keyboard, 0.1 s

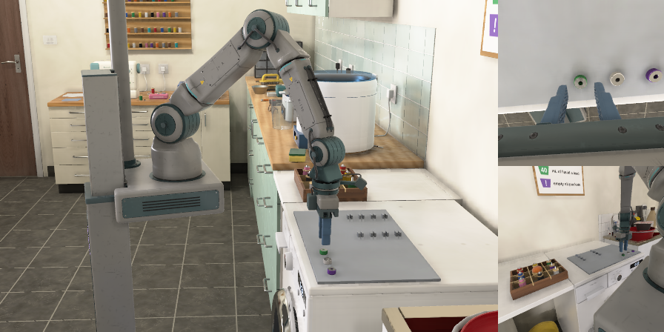R 190 569 1380, 0 100 0, 4 -1 -100, 35. Base. Camera 624, 0 27 96, 100 0 0

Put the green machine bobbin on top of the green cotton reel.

> f8
